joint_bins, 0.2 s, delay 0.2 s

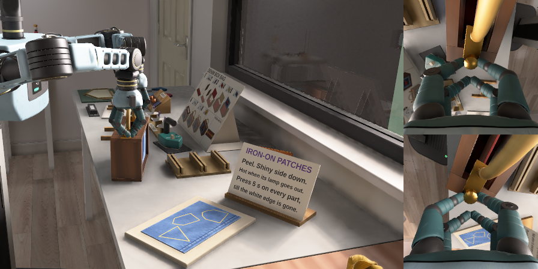R joints 113 42 -108 114 -75 82 -138, 417 -129 166, 0 0 -100, 90 44 0, 17, tips 18 -17 130, 19 16 130, -19 6 126, -19 -6 126. L joints 95 43 -88 116 -84 93 -99, 408 121 166, 0 0 -100, -99 -14 0, 17, tips 19 17 130, 19 -17 131, -19 -6 127, -19 6 127. Torso joints 657. Base. Camera 598 -1445 603, 3 95 -32, 100 -2 3

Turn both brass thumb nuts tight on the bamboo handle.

131 129 126 132 129 127 184 8 128 126 129 128 132 130 128 131 129 128 125 129 125 123 131 122 126 130 45 7 128 130 129 128 124 129 128 126 129 128 130 129 128 128 128 128
